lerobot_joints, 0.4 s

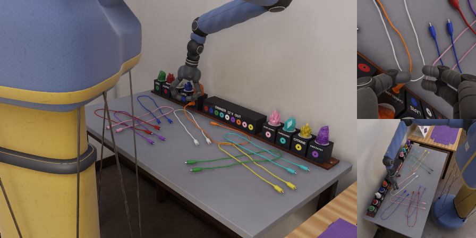R joints 75 34 -105 91 -59 -6 40, 747 -127 84, -2 18 -98, -25 95 18, 18, tips 0 -21 159, 15 19 160, -15 20 160. Torso joints 918. Base. Camera -837 -649 723, 86 30 -41, 34 -94 2
{"j1.pos": 75.4, "j2.pos": 33.8, "j3.pos": -105.3, "j4.pos": 90.8, "j5.pos": -58.8, "j6.pos": -5.9, "j7.pos": 40.4, "grip.pos": 12, "thumb_x.pos": 0.0, "thumb_y.pos": -20.9, "thumb_z.pos": 158.6, "index_x.pos": 15.2, "index_y.pos": 19.4, "index_z.pos": 160.1, "middle_x.pos": -15.2, "middle_y.pos": 19.8, "middle_z.pos": 160.4, "t1.pos": 918.4, "forward.pos": 0.0, "left.pos": 0.0, "turn_left.pos": 0.0}

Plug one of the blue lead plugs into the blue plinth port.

{"j1.pos": 79.7, "j2.pos": 29.6, "j3.pos": -111.3, "j4.pos": 90.2, "j5.pos": -61.2, "j6.pos": -0.2, "j7.pos": 10.4, "grip.pos": 12, "thumb_x.pos": 0.0, "thumb_y.pos": -20.9, "thumb_z.pos": 159.1, "index_x.pos": 15.2, "index_y.pos": 19.1, "index_z.pos": 159.9, "middle_x.pos": -15.2, "middle_y.pos": 19.5, "middle_z.pos": 160.2, "t1.pos": 918.9, "forward.pos": 0.0, "left.pos": 0.0, "turn_left.pos": 0.0}
